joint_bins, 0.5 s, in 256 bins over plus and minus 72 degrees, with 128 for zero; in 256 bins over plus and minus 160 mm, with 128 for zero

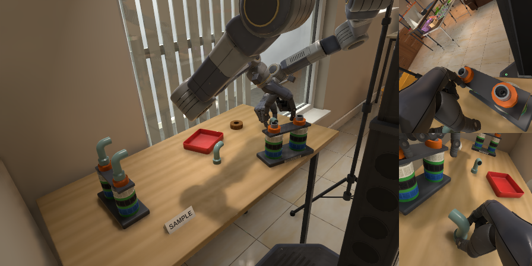R joints 59 58 -114 68 113 -63 -75, 366 -198 28, -36 6 -93, 17 99 0, 9, tips 16 30 124, 16 62 126, 7 45 63, -10 42 57, -21 41 51. L joints 6 47 -81 87 80 -79 -67, 262 -100 132, 0 1 -100, 77 64 0, 50, tips 15 -1 125, 15 -87 126, 6 -44 74, -10 -40 66, -21 -39 59. Torso joints 655. Base. Camera -208 634 534, 70 -54 -46, -65 -76 -9

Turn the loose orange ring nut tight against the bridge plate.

128 128 128 128 128 128 128 0 127 128 128 128 128 128 128 128 128 128 128 128 128 128 128 122 126 126 132 124 133 138 140 128 128 128 129 125 128 128 128 128 128 128 128 128 128 128 129 128 128 128
